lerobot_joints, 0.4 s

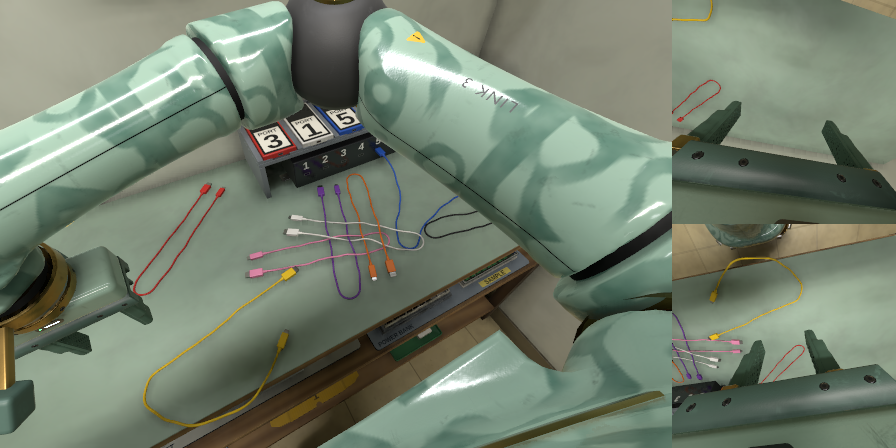R joints 106 -9 -97 94 120 -100 131, 366 125 1017, 16 1 -99, -5 100 0, 55. L joints 58 76 -40 125 117 -115 81, 424 366 1047, 26 1 -97, 0 100 1, 110. Torso joints 339. Base. Head -29 52. Camera 132 -36 1368, 54 -30 -78, -48 -88 0
{"right_j1.pos": 105.6, "right_j2.pos": -9.3, "right_j3.pos": -96.5, "right_j4.pos": 93.7, "right_j5.pos": 119.9, "right_j6.pos": -99.8, "right_j7.pos": 130.9, "right_grip.pos": 50, "left_j1.pos": 58.1, "left_j2.pos": 75.8, "left_j3.pos": -40.4, "left_j4.pos": 124.5, "left_j5.pos": 116.6, "left_j6.pos": -115.1, "left_j7.pos": 81.2, "left_grip.pos": 100, "t1.pos": 338.5, "forward.pos": 0.0, "left.pos": 0.0, "turn_left.pos": 0.0, "pan.pos": -28.7, "tilt.pos": 51.6}

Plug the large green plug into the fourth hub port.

{"right_j1.pos": 115.1, "right_j2.pos": 0.5, "right_j3.pos": -91.0, "right_j4.pos": 98.3, "right_j5.pos": 128.9, "right_j6.pos": -106.1, "right_j7.pos": 128.5, "right_grip.pos": 50, "left_j1.pos": 58.2, "left_j2.pos": 75.5, "left_j3.pos": -40.5, "left_j4.pos": 124.4, "left_j5.pos": 116.6, "left_j6.pos": -115.4, "left_j7.pos": 81.4, "left_grip.pos": 100, "t1.pos": 338.9, "forward.pos": 0.0, "left.pos": 0.2, "turn_left.pos": 0.0, "pan.pos": -28.6, "tilt.pos": 51.6}
